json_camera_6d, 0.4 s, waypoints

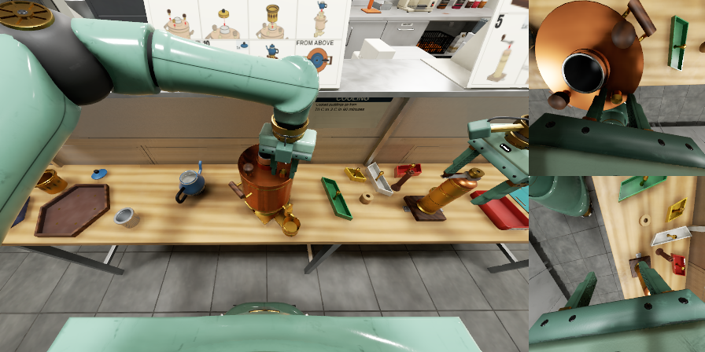R 452 17 395, 1 63 78, 0 -78 63, 75. L 48 -12 447, 0 63 78, 97 20 -16, 35. Base. Head 0 52. Camera 603, 0 -62 -78
{"right": {"position": [0.452, 0.017, 0.395], "rotation": [-1.000, 0.007, 0.005, -0.002, -0.777, 0.630], "gripper": 0.075}, "left": {"position": [0.048, -0.012, 0.447], "rotation": [0.252, -0.755, 0.605, 0.968, 0.197, -0.158], "gripper": 0.035}, "base": [0.000, 0.000, 0.000], "head": [-0.001, 0.901]}

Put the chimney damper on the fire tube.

{"right": {"position": [0.452, 0.017, 0.395], "rotation": [-1.000, 0.007, 0.005, -0.002, -0.777, 0.630], "gripper": 0.075}, "left": {"position": [0.046, -0.025, 0.430], "rotation": [0.252, -0.753, 0.607, 0.968, 0.196, -0.158], "gripper": 0.035}, "base": [0.000, 0.000, 0.000], "head": [-0.001, 0.901]}
